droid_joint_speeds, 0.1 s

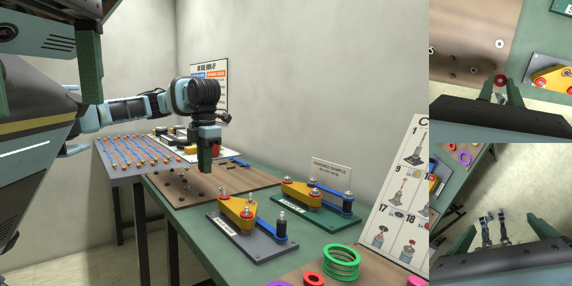R joints 161 39 -83 106 -52 109 -104, 398 -169 310, 0 0 -100, 0 -100 0, 110. L joints 130 63 -83 116 97 -99 88, 463 307 94, 0 0 -100, 56 -83 0, 27. Torso joints 285. Base. Camera 558 -380 317, -9 97 -22, 100 9 -1

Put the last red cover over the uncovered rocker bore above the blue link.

[0.00, 0.00, 0.00, 0.00, 0.00, 0.00, 0.00, 0.00, -0.06, -0.70, 0.00, -0.66, -0.12, 0.01, 0.03, 1.00, 0.000, 0.000, 0.000, 0.00]
